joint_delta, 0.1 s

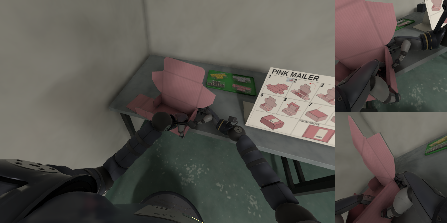R joints 24 22 -37 80 112 -33 -8, 556 13 52, -15 96 -25, 97 19 13, 83, tips 12 -4 124, 21 94 125, 4 93 125, -12 89 121, -28 90 109. L joints 11 12 -31 119 11 -80 40, 467 32 26, -2 -32 -95, -100 7 -1, 66, tips 14 -6 124, 17 -89 125, 4 -85 125, -13 -83 122, -28 -84 109. Torso joints 659. Base. Head 16 51. Camera 122 22 585, 60 18 -78, 28 -96 0

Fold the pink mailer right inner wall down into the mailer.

R498494512488514483479485t503504501i500499500m500500500r500500500l500500500 L522495469482496496530498t501499500i504503501m500500500r500500500 B500500500 E500500
